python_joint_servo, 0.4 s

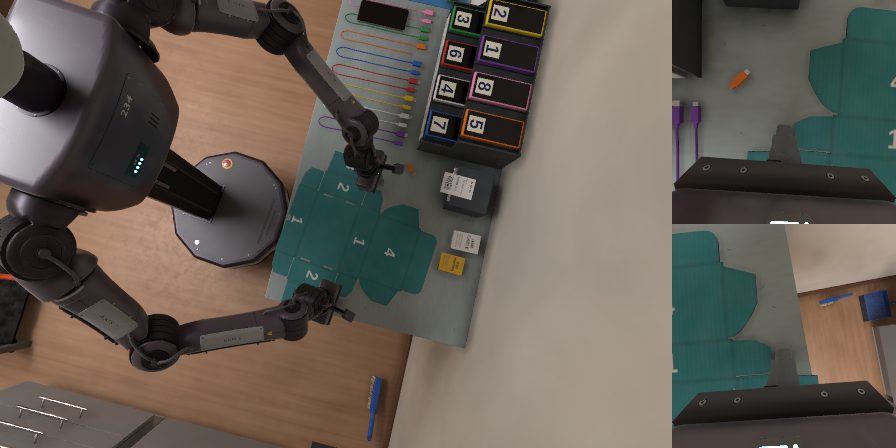R joints 38 30 -57 68 -44 -42 90, 578 -190 33, 34 0 -94, 0 -100 0, 0. L joints 38 30 -59 68 -43 -42 90, 579 184 33, 34 0 -94, 0 -100 0, 0. Torso joints 928. Base. Camera 551 -105 1246, -4 11 -99, 94 33 -1
right.servo_j([0.656, 0.531, -1.004, 1.182, -0.761, -0.733, 1.567])
right.gripper.move(0.000)
left.servo_j([0.667, 0.523, -1.027, 1.178, -0.752, -0.727, 1.577])
left.gripper.move(0.000)
torso.move(0.928)
base.move(0.000, 0.000, 0.000)

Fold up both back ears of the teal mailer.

right.servo_j([0.649, 0.501, -1.030, 1.125, -0.700, -0.712, 1.530])
left.servo_j([0.660, 0.502, -1.050, 1.122, -0.693, -0.699, 1.537])
